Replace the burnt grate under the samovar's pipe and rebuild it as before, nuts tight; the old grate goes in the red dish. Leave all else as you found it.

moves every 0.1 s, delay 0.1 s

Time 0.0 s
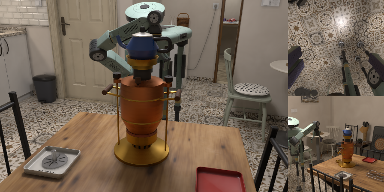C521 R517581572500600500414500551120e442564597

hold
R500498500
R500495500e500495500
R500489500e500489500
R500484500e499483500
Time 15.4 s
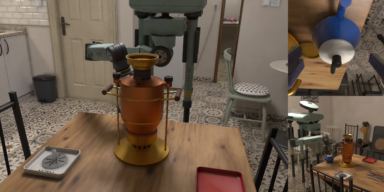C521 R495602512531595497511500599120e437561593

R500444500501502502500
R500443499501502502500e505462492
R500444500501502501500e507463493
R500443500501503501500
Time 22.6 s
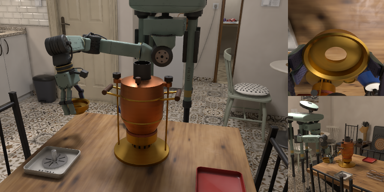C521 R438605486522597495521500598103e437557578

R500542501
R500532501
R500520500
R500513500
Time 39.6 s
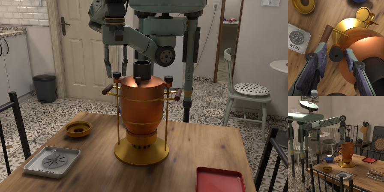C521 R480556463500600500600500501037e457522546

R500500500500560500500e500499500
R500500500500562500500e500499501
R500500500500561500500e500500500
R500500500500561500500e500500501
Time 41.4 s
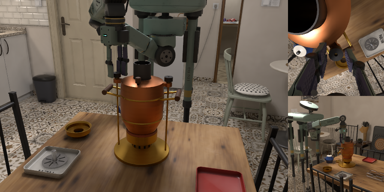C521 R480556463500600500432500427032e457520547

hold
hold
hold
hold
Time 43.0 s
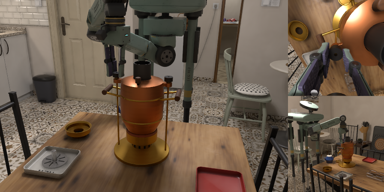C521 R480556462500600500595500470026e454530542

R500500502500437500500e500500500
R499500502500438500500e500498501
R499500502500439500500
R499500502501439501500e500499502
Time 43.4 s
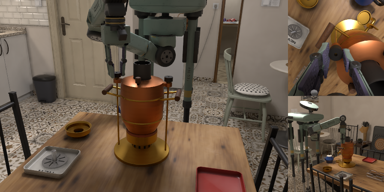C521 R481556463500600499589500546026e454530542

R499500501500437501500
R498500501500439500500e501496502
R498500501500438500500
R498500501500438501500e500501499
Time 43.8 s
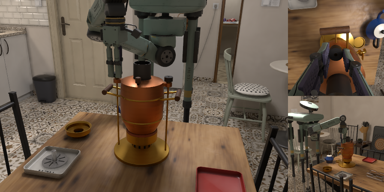C521 R481556463501600500508500600026e454530542

R498500500500438501500e500498501
R498500500500437500500
R498500500500438500500e500498502
R499500500500439500500
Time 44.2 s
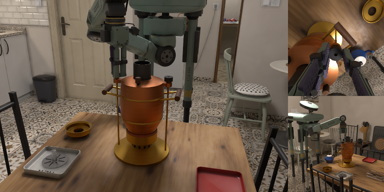C521 R481556463500600501427500568026e454530541

R499500500499438500500e499505498
R499500499499452500511
R499500499500475500500
hold
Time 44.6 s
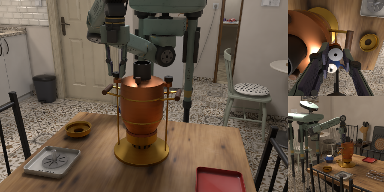C521 R480556463500600500400500509031e454532540

R500500500
hold
hold
R500500500499514500500
R500500500500537500500
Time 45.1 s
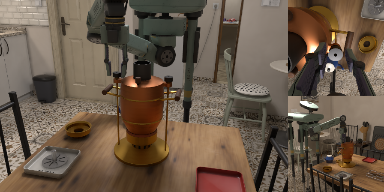C521 R480556463500600500401500510037e454532541

R500500500500554500500
R500500500500561500500
R500500500500561500500
R500500500500561500500
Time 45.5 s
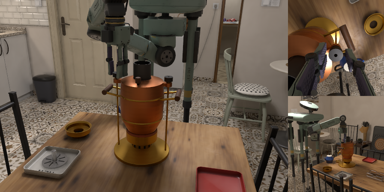C521 R480556463500600500436500577037e455527543

R500500500500562500500
R500499500500562500500
R500499500500562500500e503491504
R500500500500561500500
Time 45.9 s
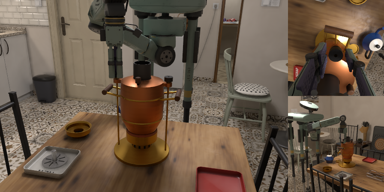C521 R480556463500600500520500598037e457522546

R500500500500562500500e499501502
R500500501500561500500
R500501500500562500500e499503500
R500500500500562500500e500499501
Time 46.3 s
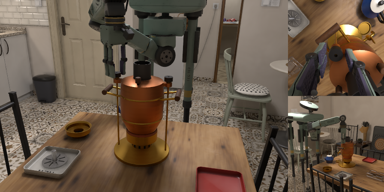C521 R480556463500600500589500546037e457521546

R500500500500562500500e499502499
R500499500500561500500e499501500
R500500500500562500500e499502499
R500500500500561500500e500499500
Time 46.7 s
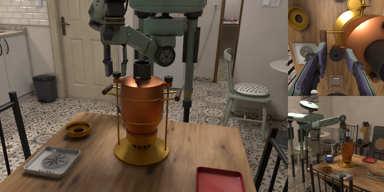C521 R480555463500600500591500459037e457521546

R500500500500562500500e500500500
R500500500500561500500e501499500
R500500500500561500500e500500501
R500500500500561500500e499502499
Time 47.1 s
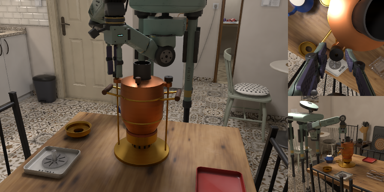C521 R480556463500600500535500406037e457521546

R500500500501562500500e500500499
R500501500501563500500
R500500500500549500500
R500499500500524500500
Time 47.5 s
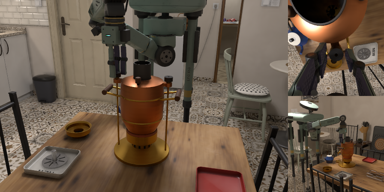C521 R480556463500600500449500414037e457520546

hold
hold
hold
hold
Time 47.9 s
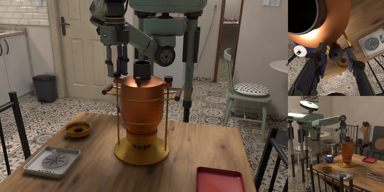C521 R480555463500600500432500427037e458518547

R500500500500500500481
hold
hold
hold
hold
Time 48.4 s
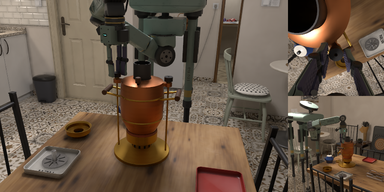C521 R480555463500600500432500427027e458518547

hold
hold
hold
R500500501500496500500
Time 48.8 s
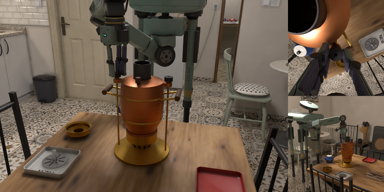C521 R480555463500600500432500427026e458518547

R500500501500475500500
R500500501500452500500
R500500501500440500500
R500500501500439500500
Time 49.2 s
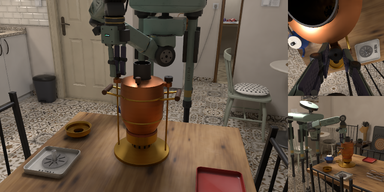C521 R480555463500600500461500408026e457520546

R500500501500438500500e493520492
R500500501500438500500
R500500501500438500500
R500500501500437500500
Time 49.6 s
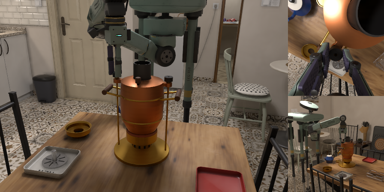C521 R480555463500600500556500417026e455529542

R500500501500438500500e499503500
R499500501500438499500
R499500501500438499500e500497503
R499500501500438500500
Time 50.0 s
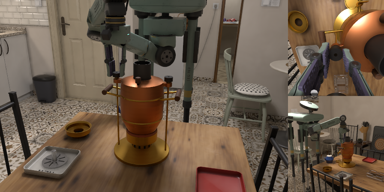C521 R481555463500600500600500491026e454530541

R499500501500437500500e500497503
R499500501500438500500e500499501
R499500501500437500500
R499500501500437500500e500500500
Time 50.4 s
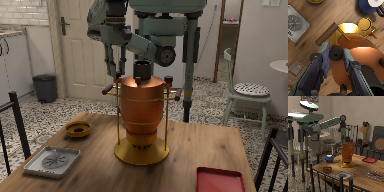C521 R481555463500600500568500573026e454531541

R499500500500438500500
R499500500500438500500e501496500
R499500500500439500500
R499500500500439500500e500498501
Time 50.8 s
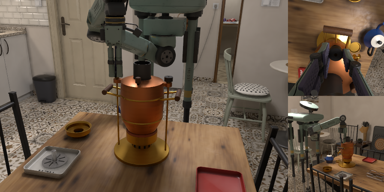C521 R481555463500600500496500600026e454530542

R499500500500439500500e501497501
R499500500500439500500
R499500500500439500500e500500500
R500500500500443500511
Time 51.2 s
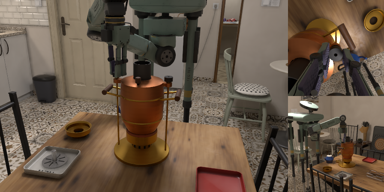C521 R480555463500600500413500550026e454530541

R500500500500464500500
R500500500500486500500
hold
R500500500500504500500
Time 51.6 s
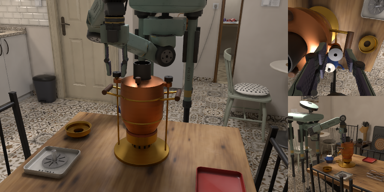C521 R480555463500600500400500508037e454531541

R500500500500525500500e502491505
R500500500500548500500
R500500500500559500500
R500500500500562500500
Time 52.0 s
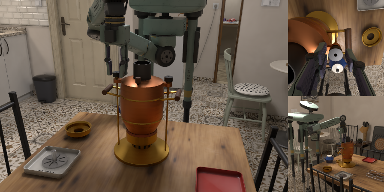C521 R480555463500600500409500541037e455528542

R500500500500562500500
R500500500500561500500
R500500500500562500500e503490505
R500500500500562500500e502494503
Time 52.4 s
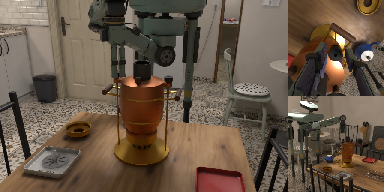C521 R480555463500600500488500599037e457521546

R500500500500560500500e499502500
R500500500500562500500
R500500500500562500500e499502500
R500500500500562500500
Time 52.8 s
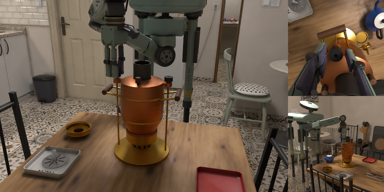C521 R480556463500600500560500580037e457521546

R500501500500561500500e499502500
R500500500500561500500e500499501
R500500500500562500500e499502499
R499500500500563500500e500500500
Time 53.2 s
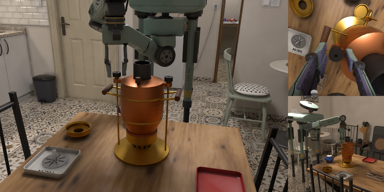C521 R480555463500600500600500492037e457521546

R500500500500562500500e499502499
R500500500500561500500e500499500
R500500500500561500500e500500500
R500500500500561500500e501499500
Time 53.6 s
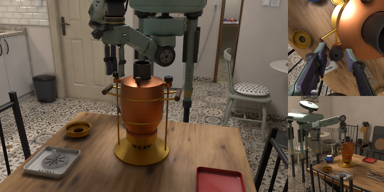C521 R480555463500600500555500416037e457521546

R500500500500561500500e500500499
R500500500500563500500e499502499
R500501500500562500500e500501499
R500501500500557500500
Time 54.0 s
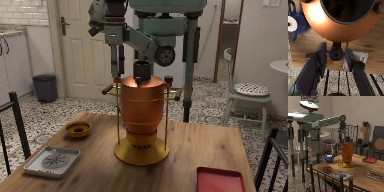C521 R480556463500600500469500405037e457521546

R500500500500536500500
R500499500500514500500
hold
hold
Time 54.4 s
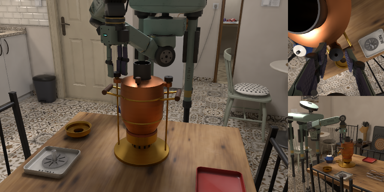C521 R480556463500600500432500427037e458519547

R500500500500499500481
hold
hold
hold
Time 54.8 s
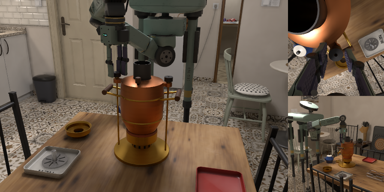C521 R480556463500600500432500427033e458519547

hold
hold
R500500500500496500500
R500500500500476500500
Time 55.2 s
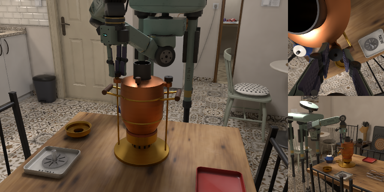C521 R480556463500600500433500426026e458519547

R500500500500453500500
R500500501500441500500
R500500501500438500500
R500500501500438500500
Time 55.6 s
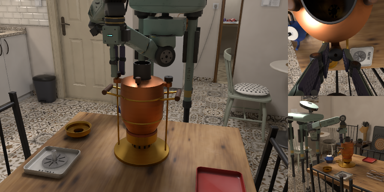C521 R480556463500600500493500400026e456525544

R500500501500438500500e495518491
R500500501500438500500
R500500501500439500500e499505497
R500500501500438500500
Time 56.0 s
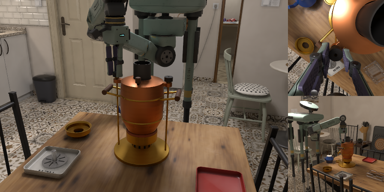C521 R480555463500600500566500424026e454530542

R500500501500437500500e500498501
R499500501500439500500e500497502
R499500501500439500500e500499501
R499500501500438500500e500499501
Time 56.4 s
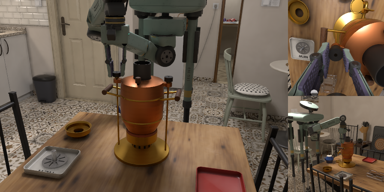C521 R481555463500600500599500515026e454530542

R499500501500438500500
R499500501500438500500e500498501
R499500501500438500500
R499500501500438500500e500500500
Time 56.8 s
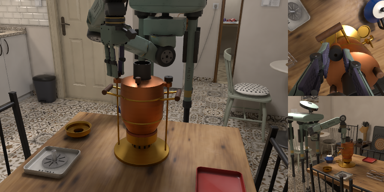C521 R481555463500600500559500581026e454530542

R499500500500438500500e501497501
R499500500500438500500
R499500500500438500500e500499501
R499500500500438500500
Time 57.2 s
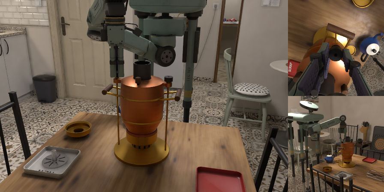C521 R481555463500600500463500593026e454530541

R500499500499442500500e501495503
R500499500500462500500
R500497500500485500500
hold
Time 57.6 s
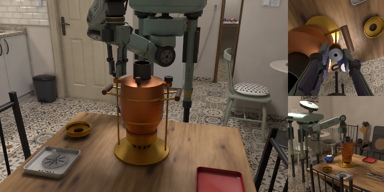C521 R480555463500600500414500551026e454529542

hold
hold
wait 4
R500489500e504491501
R500479502500503500500
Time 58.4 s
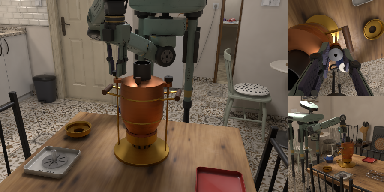C521 R480555463500600500413500549026e455529542

R496479510500515500500
R491486518500529500500
R487493524500540500500
R485496528500547500500
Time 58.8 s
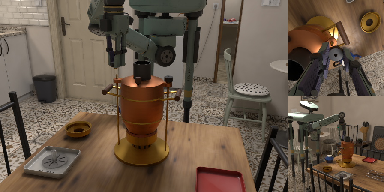C521 R478547468500600500431500572026e455522549

R485498530500549500500
R485498530500549500500
R485498530501549500500e495494532
R485499530501549499500e491504528
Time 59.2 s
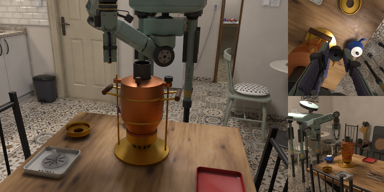C521 R471546481499600499495501600026e452518564

R485502529500548499500e488512524
R484505529501549500500e487516524
R484514529501549500500e488517527
R485524528501547500500e490515532
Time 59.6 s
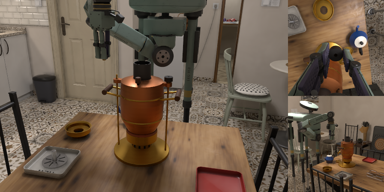C521 R465547493500600500562500579026e447524576

R488536523500539500500e492515532
R491545517500530500500e495512530
R495552511500519500500e497510524
R497554506500510500500e495514517
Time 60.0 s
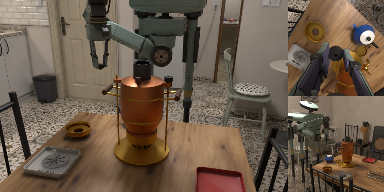C521 R460564502500600500593500537026e444529588

R499553503500504499500e493519510
R500554501e491525505
R500554500e492524503
R500553500e493524502
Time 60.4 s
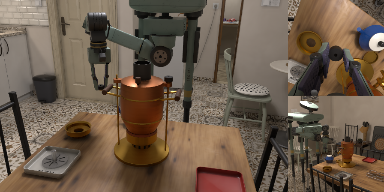C521 R459584503500600500595499532026e441536590

R500554500
R500553500
R500547500
R500541500
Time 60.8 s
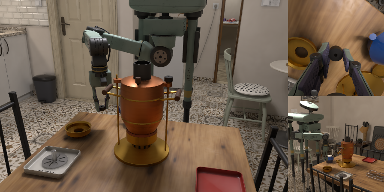C521 R459607503501600500595499532026e439546591

R500530500
R500521500
R500513500
R500510500
